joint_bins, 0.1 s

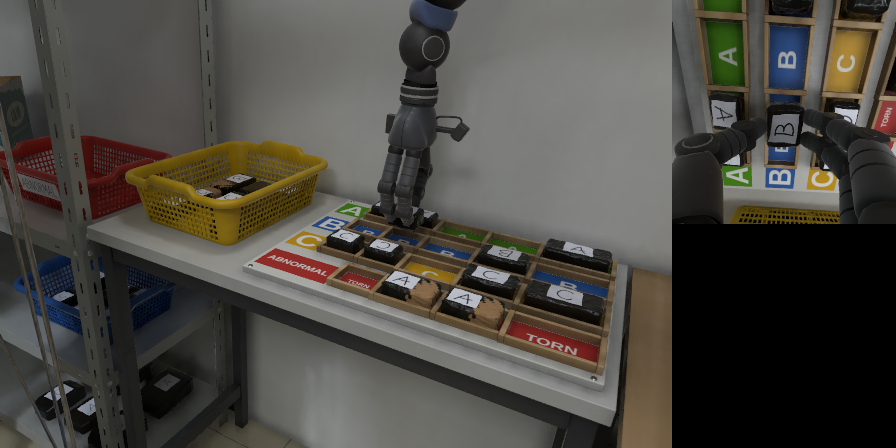R joints 87 54 -122 106 -57 -11 -47, 645 -387 76, 1 0 -100, -99 -12 -1, 40, tips 0 -31 176, 15 31 178, -15 31 178. Torso joints 889. Base. Camera -123 -772 398, 76 52 -39, 59 -81 5

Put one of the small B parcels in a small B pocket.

127 128 128 127 129 128 127 42 128 128 128 128 128 128 128 128 128 128 128 128 128
